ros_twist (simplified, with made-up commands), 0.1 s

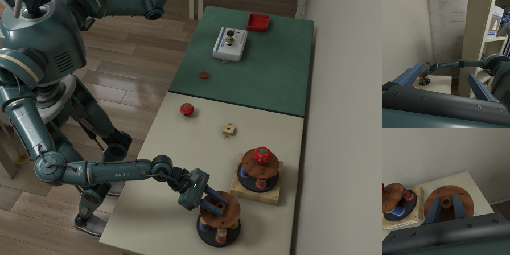R 735 -347 973, 84 -5 -54, -6 -100 0, 29. L 404 157 1335, 10 -99 -7, -97 -8 -23, 110. Base. Camera 800 -884 1947, -18 63 -76, 96 27 0

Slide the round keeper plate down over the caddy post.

right_twist: {linear: {x: 0.005, y: -0.001, z: -0.039}, angular: {x: -0.04, y: -0.01, z: 0.04}}
right_gripper: {position: 0.000}
left_twist: {linear: {x: 0.000, y: 0.000, z: 0.000}, angular: {x: 0.00, y: 0.00, z: 0.00}}
left_gripper: {position: 0.110}
cmd_vel: {linear: {x: 0.000, y: 0.000}, angular: {z: 0.00}}
